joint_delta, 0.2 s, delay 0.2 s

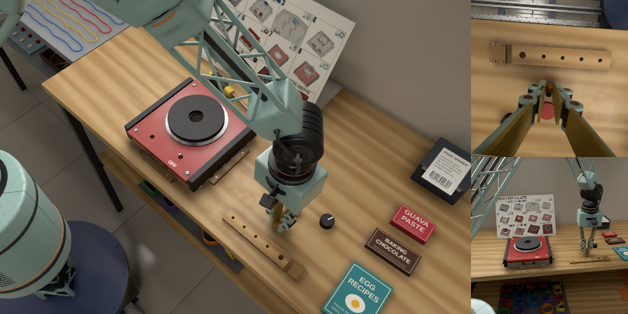R joints 102 38 105 0 36 -49, -128 -737 34, 0 0 -100, 80 60 0, 14. Torso joints 75. Base. Camera -534 -585 947, 54 -6 -84, -12 -99 0

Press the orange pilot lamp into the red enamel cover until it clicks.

R498503502501489424494 B500500500
